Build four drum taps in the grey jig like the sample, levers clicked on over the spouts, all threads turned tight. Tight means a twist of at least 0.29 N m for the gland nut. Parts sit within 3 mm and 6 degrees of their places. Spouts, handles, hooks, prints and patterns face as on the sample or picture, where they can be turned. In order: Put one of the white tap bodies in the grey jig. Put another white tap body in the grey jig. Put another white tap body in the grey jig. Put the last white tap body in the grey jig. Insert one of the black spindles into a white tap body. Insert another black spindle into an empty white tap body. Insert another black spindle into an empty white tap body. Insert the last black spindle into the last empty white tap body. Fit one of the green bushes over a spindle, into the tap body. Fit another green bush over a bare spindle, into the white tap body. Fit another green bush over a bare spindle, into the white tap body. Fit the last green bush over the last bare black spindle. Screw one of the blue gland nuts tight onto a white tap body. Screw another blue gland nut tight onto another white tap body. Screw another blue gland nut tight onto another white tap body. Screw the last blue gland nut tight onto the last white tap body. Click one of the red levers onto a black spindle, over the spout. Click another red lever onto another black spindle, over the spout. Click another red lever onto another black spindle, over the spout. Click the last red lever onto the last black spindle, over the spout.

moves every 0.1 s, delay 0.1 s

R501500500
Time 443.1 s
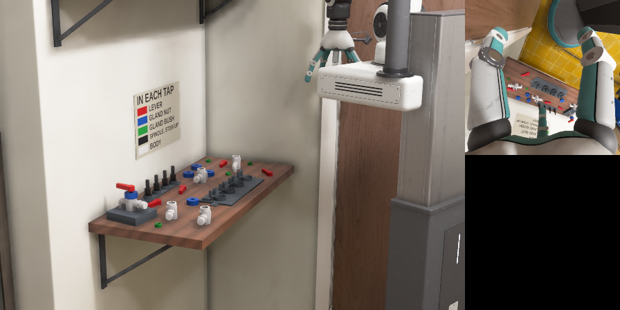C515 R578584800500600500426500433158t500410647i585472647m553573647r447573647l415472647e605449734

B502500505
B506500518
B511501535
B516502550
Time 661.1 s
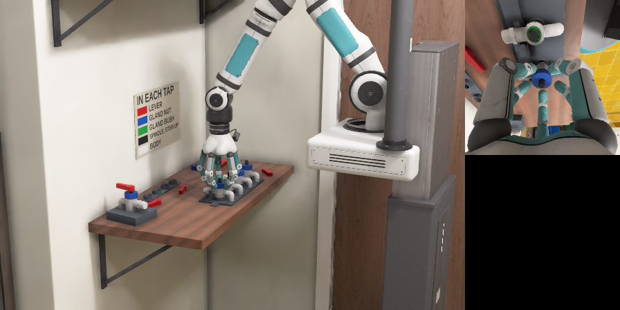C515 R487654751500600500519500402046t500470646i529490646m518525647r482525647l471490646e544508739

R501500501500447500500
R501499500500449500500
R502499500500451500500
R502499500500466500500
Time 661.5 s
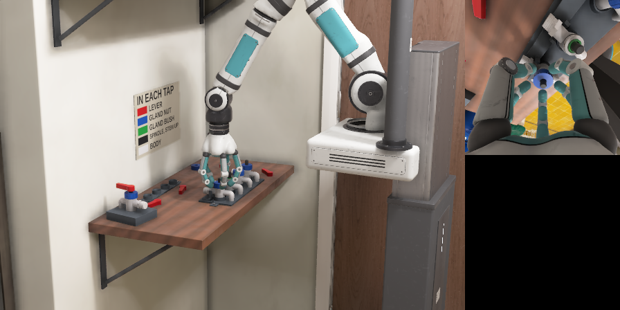C515 R487654751501600500583500444046t500470646i529490646m518525647r482525647l471490646e544508739

R501499501500485501500
hold
R501499500500500500500
hold
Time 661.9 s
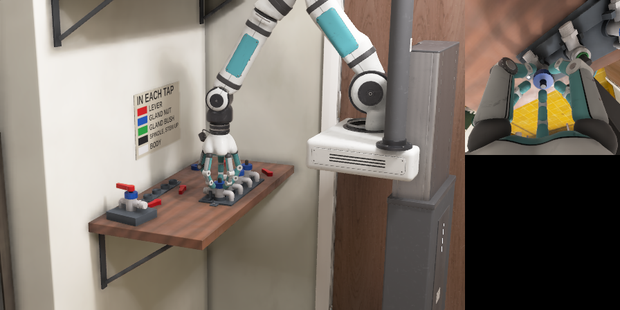C515 R487654752500600501593500464046t500470646i529490646m518525647r482525647l471490646e544508739

Ri501500500m499499500r500499500
R502500501t500503500i497501500m497497500r502496500l503501500
R502500501500498500500t500504500m497496500l504501500
R501500501500499500500i496501500m497496500r503496500
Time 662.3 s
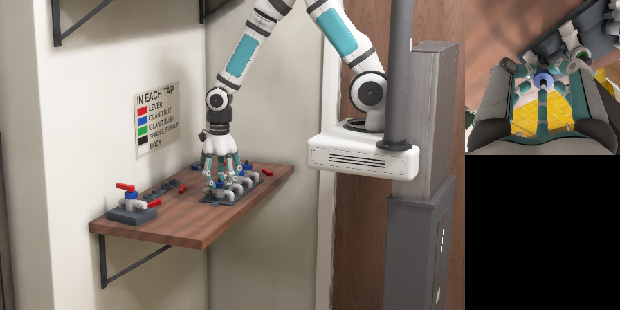C515 R488654751500600501593500464042t500471646i528491646m517524647r483524647l472491646e544508739

R501500500500501500500t500504500i496501500m497496500r503496500l504502500
R501499500500504500500t500504500i496501500m497496500r503496500l504502500
R501499500500506500500t500504500i496502500m497495500r503496500l504502500
R501499500500517501500t500499500i496502500m500499500r502498500l504501500
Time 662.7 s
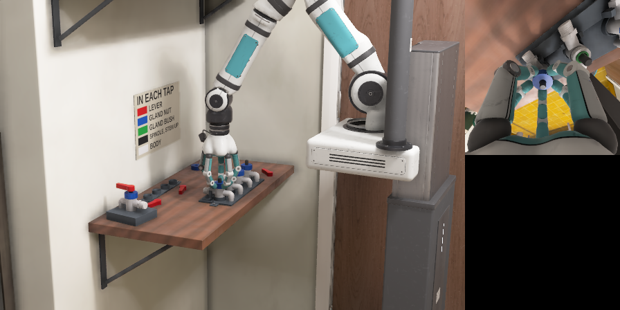C515 R487654751501600501592500461033t500475647i524492646m514520647r486520647l476493646e544508739

R502500501500532501500i501500500r500500499l505501500
R502500501500543500500t500503498i496501498m496495497r503496497l503501498
R501500500500548500500t500507498i493503496m494492496r505492496l507502496
R501501500500551500500r505493497
